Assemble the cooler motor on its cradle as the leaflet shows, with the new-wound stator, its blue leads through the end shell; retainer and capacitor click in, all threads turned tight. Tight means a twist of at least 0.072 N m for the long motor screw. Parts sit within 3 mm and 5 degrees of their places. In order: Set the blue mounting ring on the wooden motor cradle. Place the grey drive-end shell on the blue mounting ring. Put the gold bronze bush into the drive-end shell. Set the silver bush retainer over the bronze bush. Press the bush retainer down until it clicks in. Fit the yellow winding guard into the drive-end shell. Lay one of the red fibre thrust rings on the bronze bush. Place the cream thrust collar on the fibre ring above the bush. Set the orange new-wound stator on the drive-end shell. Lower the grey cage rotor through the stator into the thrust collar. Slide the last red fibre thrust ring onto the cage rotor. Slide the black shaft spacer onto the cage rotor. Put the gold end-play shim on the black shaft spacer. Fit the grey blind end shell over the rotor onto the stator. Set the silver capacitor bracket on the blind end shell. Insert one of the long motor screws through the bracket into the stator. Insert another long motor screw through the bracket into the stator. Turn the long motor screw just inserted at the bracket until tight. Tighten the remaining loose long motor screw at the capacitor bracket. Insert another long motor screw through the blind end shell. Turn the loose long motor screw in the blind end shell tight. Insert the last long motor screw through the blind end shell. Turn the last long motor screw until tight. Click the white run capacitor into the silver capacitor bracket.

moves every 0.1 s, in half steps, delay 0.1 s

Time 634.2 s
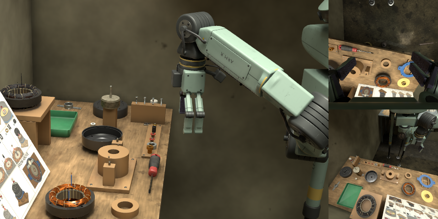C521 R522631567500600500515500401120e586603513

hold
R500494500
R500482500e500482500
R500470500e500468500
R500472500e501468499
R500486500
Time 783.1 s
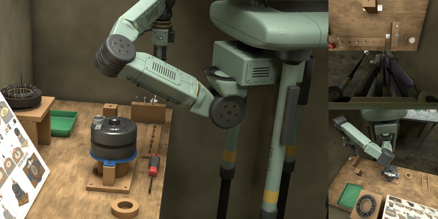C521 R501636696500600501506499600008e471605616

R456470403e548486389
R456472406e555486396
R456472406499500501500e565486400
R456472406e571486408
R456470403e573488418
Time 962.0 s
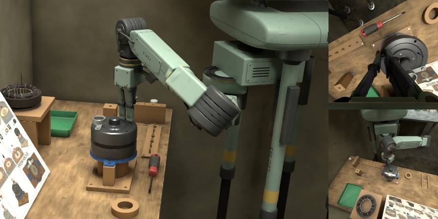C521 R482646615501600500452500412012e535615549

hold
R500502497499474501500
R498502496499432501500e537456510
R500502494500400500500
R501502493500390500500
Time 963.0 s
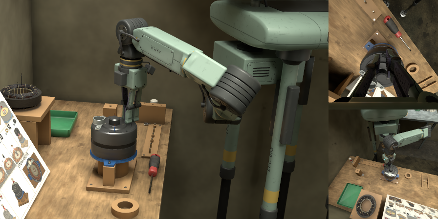C521 R482646613500600500576500434014e547602552

R506502500500390500500e510496501
R506502500500392500500e506502500
R506502500500390500500e506502500
R506502503500388500500e503504497
R506502503500392500500e498508496
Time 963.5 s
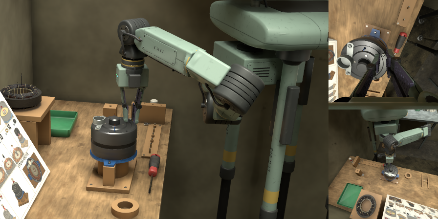C521 R484646613500600500595500531014e549601553

R506502503500390500500e501502499
R504500504500390500500e501500499
R503500506500390500500e497502497
R502502507500392500500e501496501
R502502507500390500500e500494503
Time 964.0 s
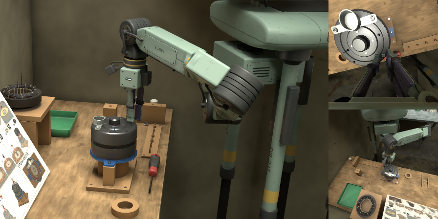C521 R485646614500600500523500597014e549602552

R500502506500392500500e496502499
R496502504500388500500e490506496
R496502504500390500500e490502499
R496502504500392500500e496496502
R494502503500390500500e493498502
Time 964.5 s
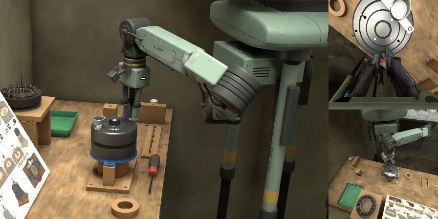C521 R485646616500600500429500570014e547602553

R494502503500414500500e496498502
R497502500500460500500
R499502499500488500500
hold
hold
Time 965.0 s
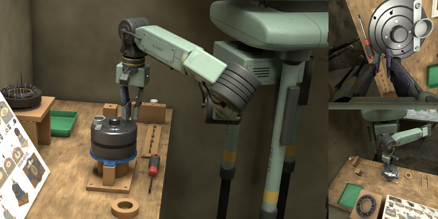C521 R484646616500600500404500528014e547601553

R499502499500502500493
hold
hold
hold
R500500500
hold
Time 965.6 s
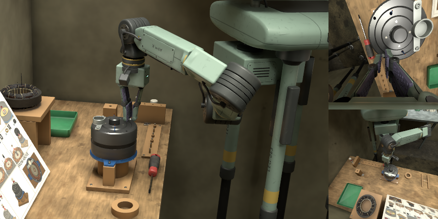C521 R484646616500600500404500528008e547601553

R501500499500524500500
R504500498500568500500
R504500496500600500500
R504500496500610500500e468550482
R503500494500612500500e488524492
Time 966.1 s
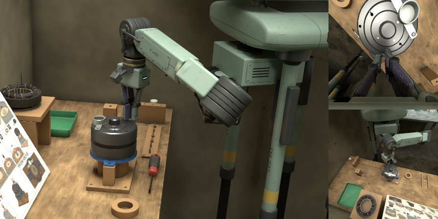C521 R485646616500600500432500573008e542609550

R503502494500610500500e504504498
R501502493500608500500e510496501
R500500494500610500500e504502498
R498500493500610500500e503502500
R497500494500612500500e504496501
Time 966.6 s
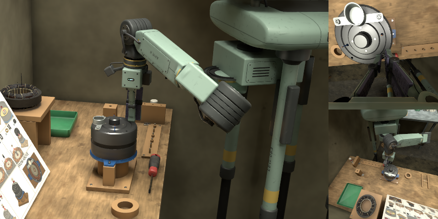C521 R485646614500600500527500596008e542612549

R497502494500612500500e500502500
R496502496500612500500e499502499
R496500496500612500500e497502500
R494500497500610500500e497500500
R493500499500610500500e500494503
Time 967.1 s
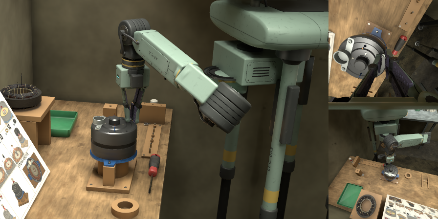C521 R484646613500600500597500525008e542612549

R494500500499608501500e496496502
R493502502499610501500e496496502
R494502503500608500500e493500502
R494502503500610500500e492504500
R496502504500610500500e492502500
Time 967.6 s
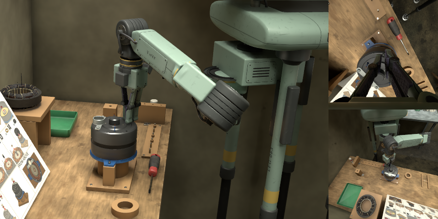C521 R482646613500600500573500431008e540611549

R497502506500612500500e490504499
R497502506500610500500e496496502
R500502506500610500500e492504500
R500502506500610500500e481518497
R502502504500588500500e491510498
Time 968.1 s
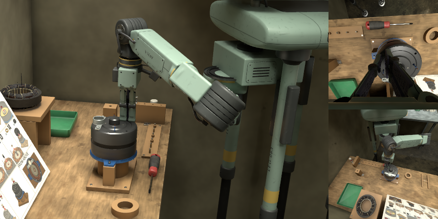C521 R482646615500600500478500403008e538612549

R500502503500542500500
hold
hold
R500502500500498500506
hold
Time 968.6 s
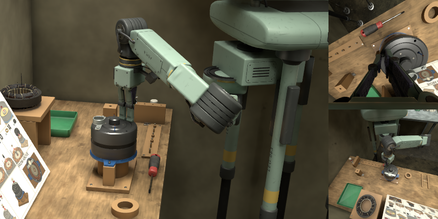C521 R482646615500600500451500413008e536613549

hold
hold
R499502499501492501500
R498502496501452501500
R498502493500408500500e547442516
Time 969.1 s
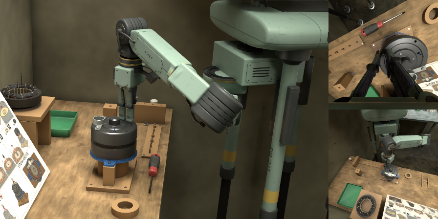C521 R482646615500600500456500410014e537613549

R501502493500384500500
R503502494500388500500e537460515
R501502496500430500500
R499502499500474500500
hold
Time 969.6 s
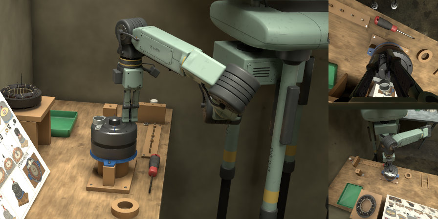C521 R482646614500600500534500406014e546601553

hold
R499502499500500500493
R499502499500500500493
R499504499500500500493
R500502500500500500489
R500502500
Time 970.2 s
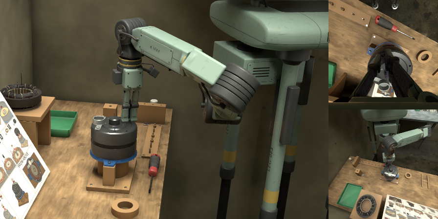C521 R482646614500600500535500406008e546601553

hold
hold
hold
R500502500500506500500
R499502501500532500500
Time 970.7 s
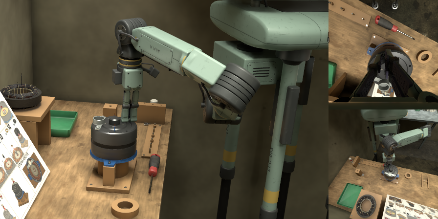C521 R482646614500600500535500406007e546601553

R500504503500562500500
R499504504500576500500
R502504504500578500500
R502504504500578500500e463548487
R502504504500574500500e476530494
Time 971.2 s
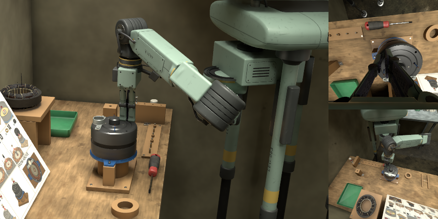C521 R482646615500600500477500403007e538611549

R501504501501548499500
Re499506499
R500504500500504500500
hold
R500504500500500500510
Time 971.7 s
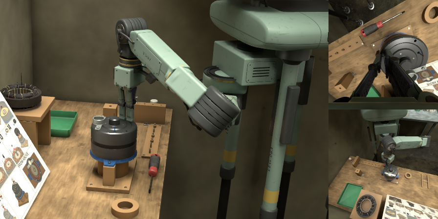C521 R482646615500600500451500413007e535615549

R500502500500500500506
R501502499500492500500
R498502496500452500500
R498502493500410500500e547444514
R501502493500388500500
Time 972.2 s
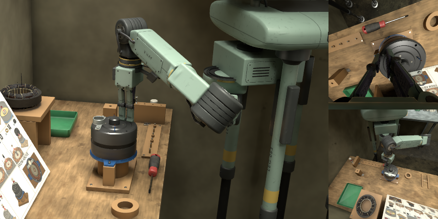C521 R482646615500600500473500404013e537613549

R503502494500390500500
R500502494500430500500e525474512
R499502499500474500500
R499502499
hold
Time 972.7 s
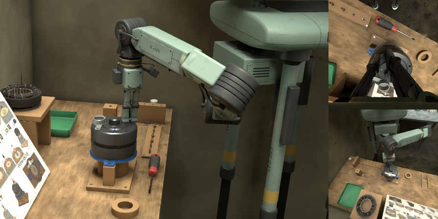C521 R482646614500600500536500407014e546602553

R500502500500502500493
R500502500500502500493
R499504499500500500493
R499504499500500500491
hold
hold
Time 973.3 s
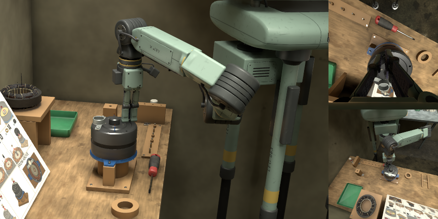C521 R482646614500600500536500407008e546602553

hold
hold
R500502500500506500500
R499504501500534500500
R497504503500562500500
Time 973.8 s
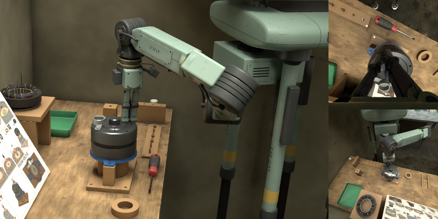C521 R482646614500600500532500405007e546602553

R499504504500576500500e464546483
R499504504500582500500
R502504504500582500500
R502504504500576500500e474534493
R501504501500546500500
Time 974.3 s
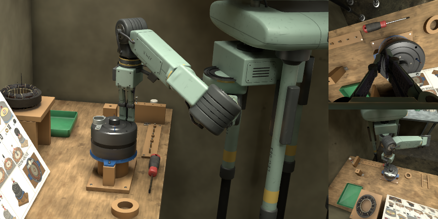C521 R482646615500600500464500407008e536614549

R500504500500518500500
hold
hold
R500504500500502500510
R501502499500494500506e508492500
R500502497500454500500e530466506
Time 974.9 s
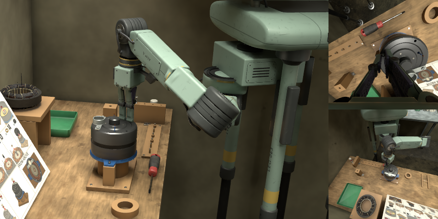C521 R482646615500600500452500412008e535615549

R498502493500410500500
R501502493500388500500e557434520
R501502493500390500500e539458514
R500502494500432500500e511492502
R499502499500476500500
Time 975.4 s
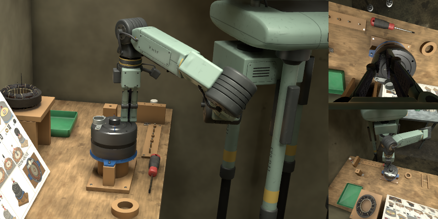C521 R482646614500600500525500403014e545603552

hold
R500502500500500500500
R500502500500500500493
R500504500500500500493
R500504500500502500493
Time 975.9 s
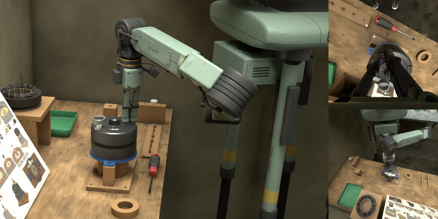C521 R482646614500600500536500407013e545603552

R500504500500502500490
hold
hold
hold
hold
